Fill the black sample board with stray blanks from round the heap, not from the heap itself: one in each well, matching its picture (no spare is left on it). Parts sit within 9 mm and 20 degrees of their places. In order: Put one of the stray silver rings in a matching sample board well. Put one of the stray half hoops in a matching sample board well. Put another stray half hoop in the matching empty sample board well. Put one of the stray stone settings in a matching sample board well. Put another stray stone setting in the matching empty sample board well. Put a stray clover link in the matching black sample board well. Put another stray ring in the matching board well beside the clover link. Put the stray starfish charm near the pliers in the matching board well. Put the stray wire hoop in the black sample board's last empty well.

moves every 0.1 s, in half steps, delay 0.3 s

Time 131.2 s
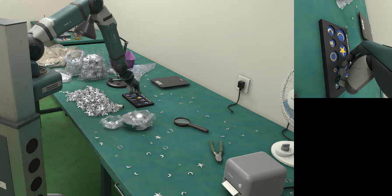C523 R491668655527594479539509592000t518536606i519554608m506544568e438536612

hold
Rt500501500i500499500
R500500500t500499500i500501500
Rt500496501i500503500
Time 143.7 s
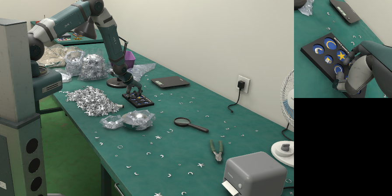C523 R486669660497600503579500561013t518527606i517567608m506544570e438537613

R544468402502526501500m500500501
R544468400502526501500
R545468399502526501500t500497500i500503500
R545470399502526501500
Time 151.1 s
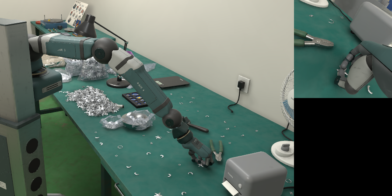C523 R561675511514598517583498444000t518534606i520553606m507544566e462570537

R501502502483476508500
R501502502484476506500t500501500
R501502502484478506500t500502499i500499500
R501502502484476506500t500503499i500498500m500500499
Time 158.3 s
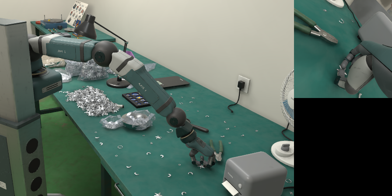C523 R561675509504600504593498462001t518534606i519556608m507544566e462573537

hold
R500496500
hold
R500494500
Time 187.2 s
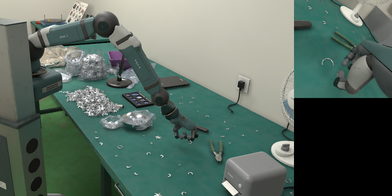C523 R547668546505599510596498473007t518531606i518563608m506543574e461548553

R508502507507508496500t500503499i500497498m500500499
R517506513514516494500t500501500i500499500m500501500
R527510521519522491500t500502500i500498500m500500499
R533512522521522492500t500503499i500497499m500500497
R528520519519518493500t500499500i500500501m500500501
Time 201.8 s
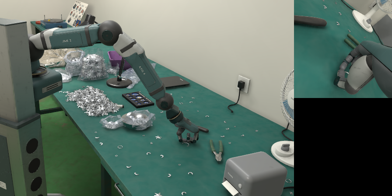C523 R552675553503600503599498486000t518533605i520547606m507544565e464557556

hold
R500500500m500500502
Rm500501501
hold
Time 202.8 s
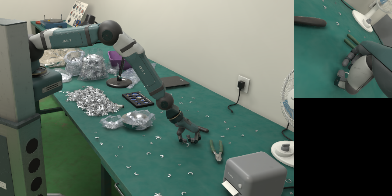C523 R552675553503600504599498485005t517533606i518562608m506544574e464556556

R487490475507514498500t499496500
R492496485504510499500
Rt500499499
hold
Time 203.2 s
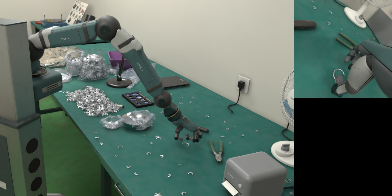C523 R550671549504600509597498477025t516520607i516575608m506544574e462552554

hold
R510510501507508498500t501505500i501494500
R521520500514516496500t502512500i502488500
R517526499512516495500i501488500
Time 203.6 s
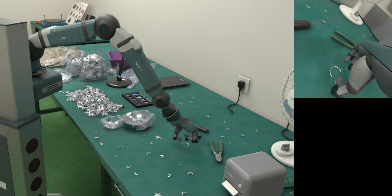C523 R549670547505599511596498471028t516517607i516577608m506544574e462551553

R506524500507510496500t501508500i501495500
R500514500i500495500
R500506500t500504500
Rt499495499i500497499
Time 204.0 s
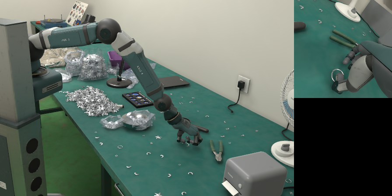C523 R552674547508598517593499463013t517526607i518566608m506544574e463555553

Rt499499499i501495498m500500497
hold
Rt500501500m500500497
Ri500498500m500500497
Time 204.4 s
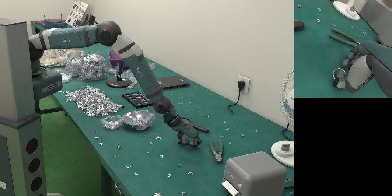C523 R552675547510598518592498461008t518530606i518562608m506544574e464557553

Rt500501500i500497500m500500497
Rm500500497
Rt500502501i500497500m500500497
Rt500502500m500500497
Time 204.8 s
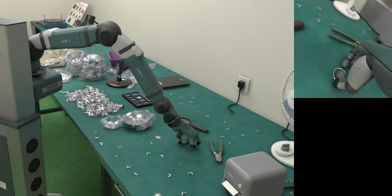C523 R552675547509598518592498462006t518530605i519557606m506544569e464557553

Rt500502500i500498500m500501498
Rt500502500i500498500
Rt500502500i500498500
Rt500502500i500498500
Rt500502500i500497500
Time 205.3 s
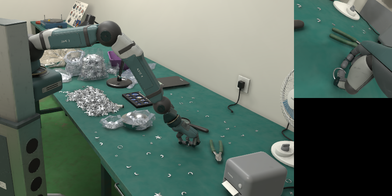C523 R552676547510598518592498462001t518532605i519554607m506544565e464557553

Rt500502500i500497499
Rt500502500
R500500500500498500500t500502500i500498499
R500498500493490502500i500498500
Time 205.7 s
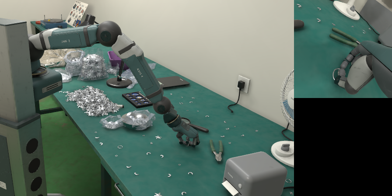C523 R552676547510598518592498462000t518535605i519552607m506544565e464557553

R501498502486480506500i500499500m500500501
R503498505481474507500m500500502
R503498505480474504500t500502500i500498500m500499503
R501500504480474504500
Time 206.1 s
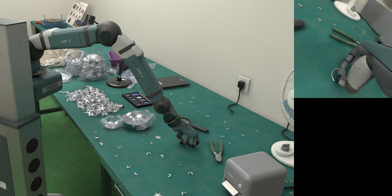C523 R552675547508598516593498464000t518537605i519550607m506544565e464557553

R500500506480474503500
R500500506480474503500t500502499i501498498
R500500506480474503500
R500500506481474501500
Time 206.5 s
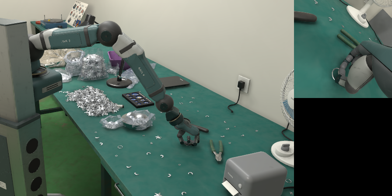C523 R552675547503600504598498483000t518537606i519550607m506543567e464557554

R500500506480474498500
R500500506480472498500
R498500506480474498500
R498500506480474496500
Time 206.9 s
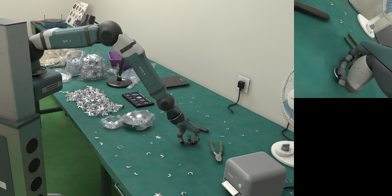C523 R552675548502599490600498502000t518537606i520550607m506543568e464557555

R498500506478474496500
R498500508477472493500
R496500505479474494500
R497500503487484496500t500503500i500497499
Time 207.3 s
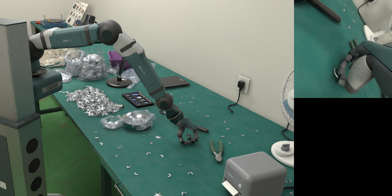C523 R552675548507597476597498522000t518537606i520550607m506543568e464556556

Rt500502500i500498499
Rt500501500i500499500
Rt500499500i500501500
Rt500496500i500503500
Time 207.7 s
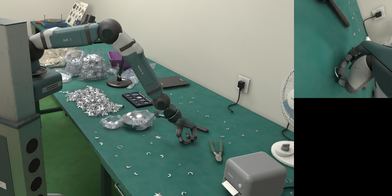C523 R552674549516592464592499539000t518537606i520550607m506543568e464556558

Rt500494501i500505500
Rt500495500i499512500m500500503
Rt500499500i499512500m500500505
Ri498509501m500500505
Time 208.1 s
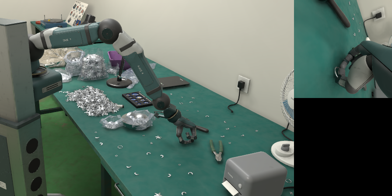C523 R552674549516592464592499539000t518536606i520551607m506543568e464556558

Ri499501501
Ri499500500m500500502
Rt500502499i500497499m500500499
Rt500504499i500497499m500500497
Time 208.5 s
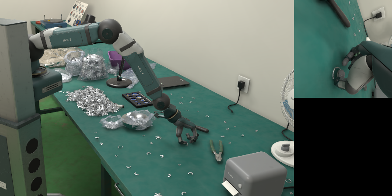C523 R552675549516592464592499539005t518532606i519562607m506543571e464556558

Ri500497499
Rt500498501i500501501m500500502
R500496500t500497501i500500501m500500502
R500490500504504499500i500500501m500500502
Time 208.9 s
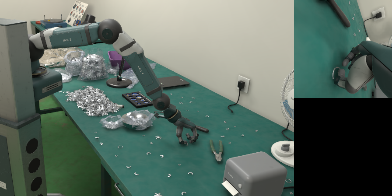C523 R552675549516592464592499539002t518535605i518561607m506543571e464556558

R499486498513514500500m500500502
R496484493522526502500t499494500i499506500
R489486486529534502500t499491500i499509499
R485490481530538503500
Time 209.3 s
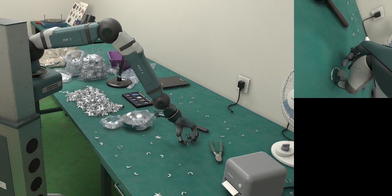C523 R552673549516593466593498536004t518533606i518561608m506543573e464555557

R482494478531540501500
R480496475531542501500i500501500
R482496478531540501500
R485496481529538502500
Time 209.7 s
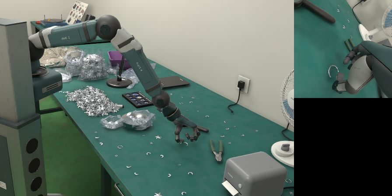C523 R549671547508598483599494511016t517525606i517569607m506543575e462552555

R488498484527536502500
R491498487523532501500
R494498492515520500500
hold
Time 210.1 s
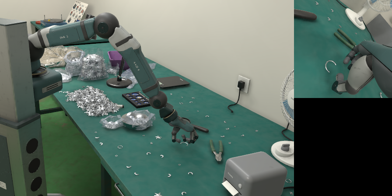C523 R546670543505600503598496481017t517524606i517570607m506543575e461549552

hold
hold
R504502514500498500500t499493500i499507500
R508506528500494500500
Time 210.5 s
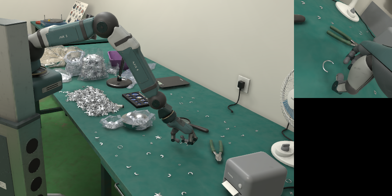C523 R545670542506599511595498468017t517524606i517570607m506543575e461548551

R511514533500492500500
R512522531500494500500
R507524519500496500500
R502522509
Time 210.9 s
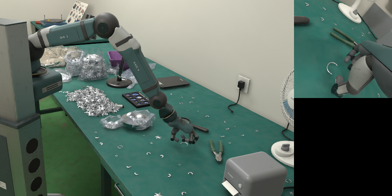C523 R546671546505599511596498471026t516518606i516576607m506543575e461549552

R501510502
hold
hold
Rt501505500i500495500
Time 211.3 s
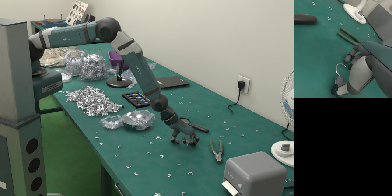C523 R547675549505599511596498473027t516518606i516577607m506543575e463554554

R498506499
Ri501495500
Ri501495500
Ri500496500
R500504500t500502500i500496500
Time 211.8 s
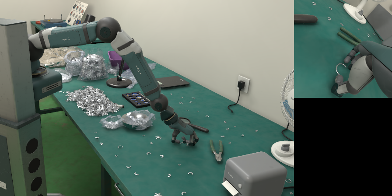C523 R547675549505599511596498473023t516520606i517573607m506543575e463554554

Rt499498501i500496501
Rt500497501i501496501
Ri501495500
Ri501495500
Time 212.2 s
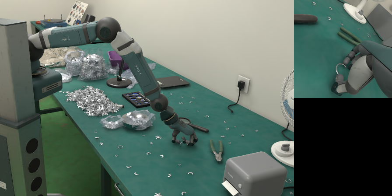C523 R547675549505599511596499473018t517522606i517567607m506543575e463554554

Rt500501500i500499499
Rt500503500i500498499m500500498
Rt500504499i500497498m500500497
Rt500504499m500500497
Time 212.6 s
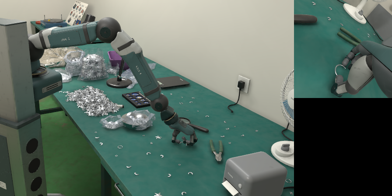C523 R547675549505599511596498473018t517520606i518563608m506543575e463554554

Rm500500497
Ri501495498m500500497
hold
Rm500500497
